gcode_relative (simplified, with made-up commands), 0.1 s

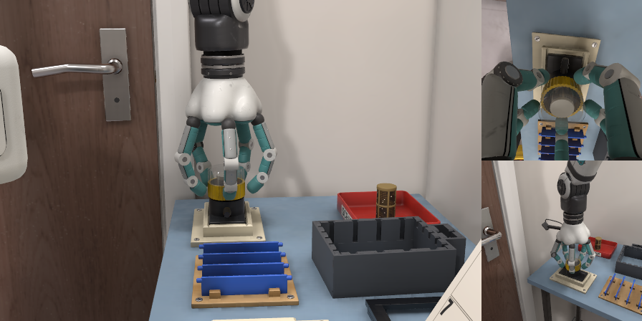R 612 97 70, 0 -1 -100, -17 -99 1, 59, tips 0 -37 147, 36 -12 146, 22 31 147, -22 31 147, -36 -12 147. Camera -43 -414 307, 78 58 -24, 59 -81 -1

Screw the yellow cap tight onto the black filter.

G91 G1 X0.0 Y0.0 Z0.0 A-0.1 B0.0 C11.5 S59.8
